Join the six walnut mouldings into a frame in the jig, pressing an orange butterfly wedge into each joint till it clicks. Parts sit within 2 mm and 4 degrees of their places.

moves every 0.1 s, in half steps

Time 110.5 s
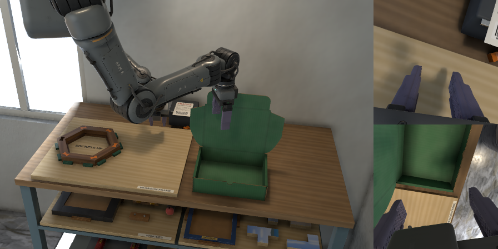C534 R535700556500600500522500403094e471649493 L480749628501589545600500498042e410645630

L608500519516514499500
L607504525516514499500
L594518533514514497500e585506472
L576530534513512499500
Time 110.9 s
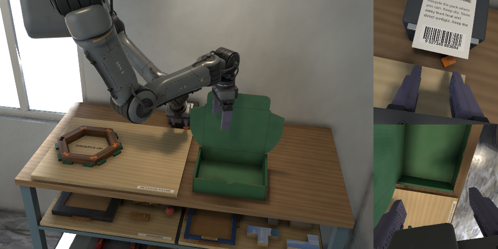C534 R536700556500600500522500403094e471649493 L502752634507584554599500488042e431647626

L543530525510508500500
L520520514507504497500
L503512507
hold
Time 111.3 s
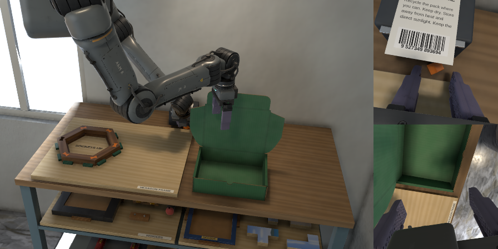C534 R535700556500600500522500403094e471649493 L507755637509581558599500485042e440647621

hold
hold
hold
hold
L500508510
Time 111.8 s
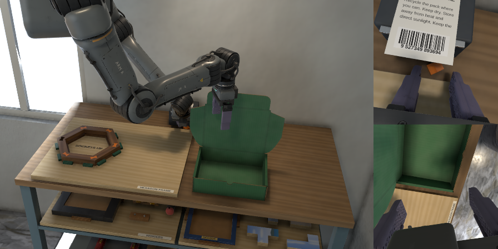C534 R535700556500600500522500403094e471649493 L507756637509581558599500485042e440647621

L501518520500498500500
L503522524
L504524522
L502520518
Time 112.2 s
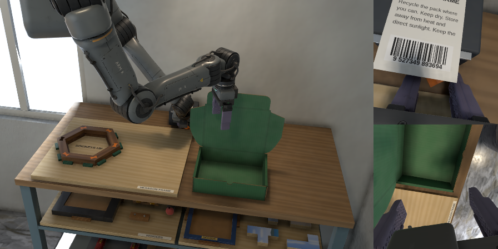C534 R535700556500600500522500403094e471649493 L507761642508581558599500486042e444647618

L501514513500500500460
L503508507500500500460
L502506501500500500460
hold
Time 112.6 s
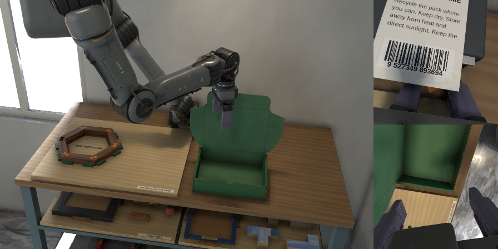C534 R535700556500600500522500403094e471649493 L508762644508581558599500486038e446647615

L498500499500500500462
hold
hold
hold
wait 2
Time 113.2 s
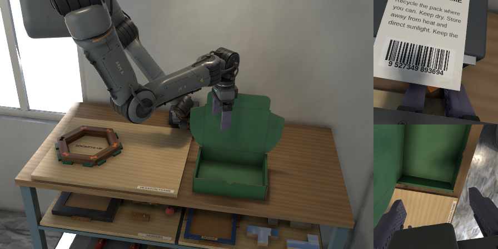C534 R535700556500600500522500403094e471649493 L507762644508581558599500487028e446647616

L501494498504500501500
L501486498508500498500
L502478497511500498500
L498474496513500499500
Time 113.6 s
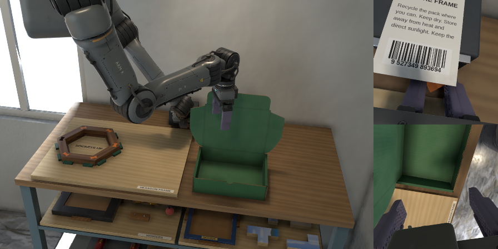C534 R535700556500600500522500403094e471649493 L508759643509578562599500486028e446647616

L496474485
L494476477
L488484482500504500500
L478494487500508500500
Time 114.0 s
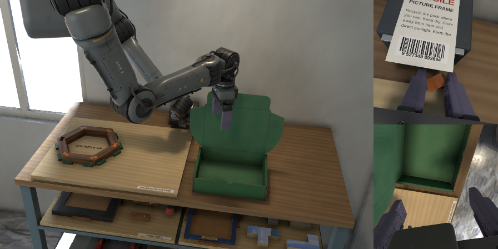C534 R535700556500600500522500403094e471649493 L506754639510576565599500485028e442647621

L448498481497514501500
L423498471494518501500
L405500468494520501500
L405500465497520501500
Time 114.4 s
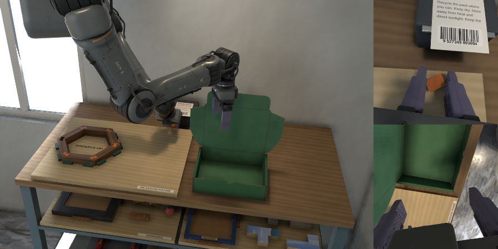C534 R535700556500600500522500403094e471649493 L493754634516577561597500475028e429644631

L404502463496520502500
L406504464496520502500
L418508470496520502500
L436512477496518502500
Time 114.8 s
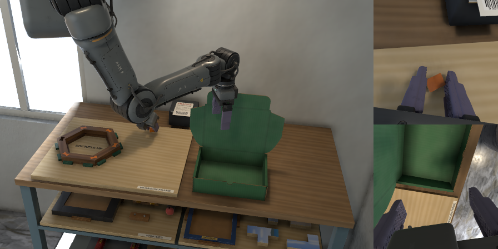C534 R535700556500600500522500403094e471649493 L470755626525580555591500458028e422641638

L464510485497510501500
L485508494497504501500
L497510498
L500510500500502500518
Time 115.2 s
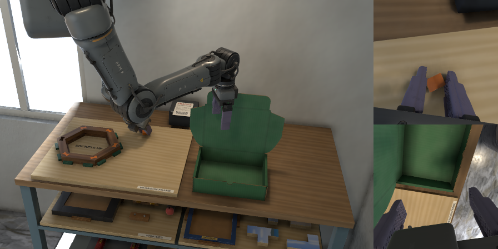C534 R535700556500600500522500403094e471649493 L465757624528581552588500453028e421641638

L501506498
hold
hold
L500500500
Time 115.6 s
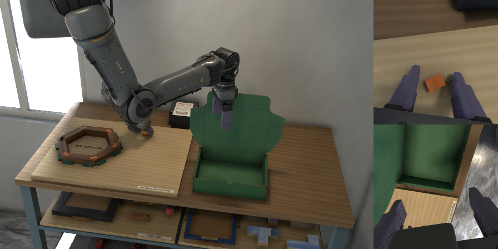C534 R535700556500600500522500403094e471649493 L465758624528581552588500453046e421641637

hold
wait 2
L499488502495496504494
L497478501487492508500
L497472505479488510500
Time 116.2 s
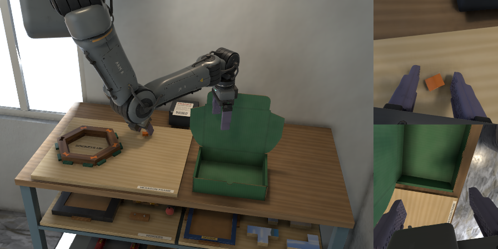C534 R535700556500600500522500402094e471649493 L465755624524584549590500455046e419639640

L495476504473484511500
L497486505472482512500
L498496503470482511500
L498502503469482510500
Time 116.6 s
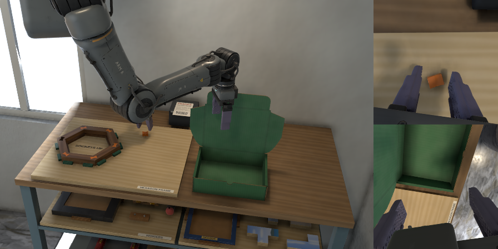C534 R535700556500600500522500403094e471649493 L464752624511594532595500468040e408635644

L497502505469482510500
L497502505470482508500
L498502503468482507500e489506492
L496500502468482507500
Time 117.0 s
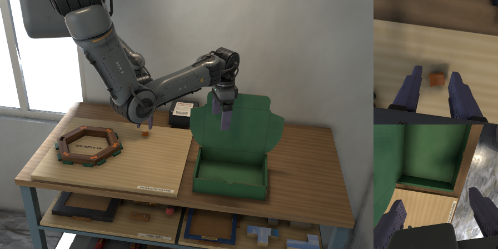C534 R535700556500600500522500403094e471649493 L464752625503599510598499482040e404635643

L497500501469482506500
L501500503468482504500
L501500503469482503500
L502498504468482500500
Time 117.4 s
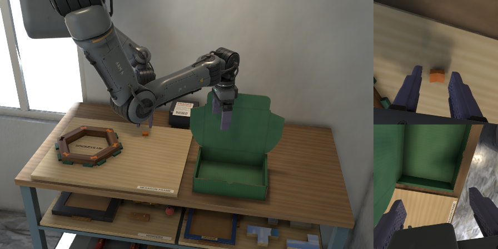C534 R535700556500600500522500403094e471649493 L463752626500599486600500496040e405635643

L502498501468484500500
L502498501468484500500
L503498499470484498500
L501498498477490498500
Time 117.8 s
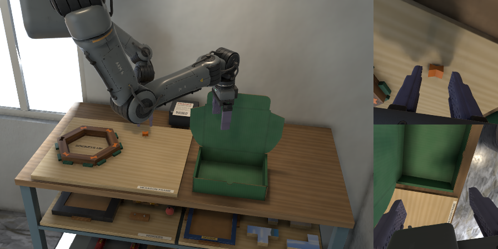C534 R535700556500600500522500403094e471649493 L464752626503594465600500508040e408636643

L501498498486496500500
L501500498493500500500
hold
hold
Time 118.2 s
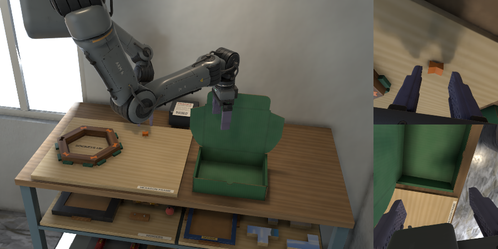C534 R535700556500600500522500403094e471649493 L464752626504590456599500511040e410637643

hold
L501508496500498500500
L501516491
L502524487
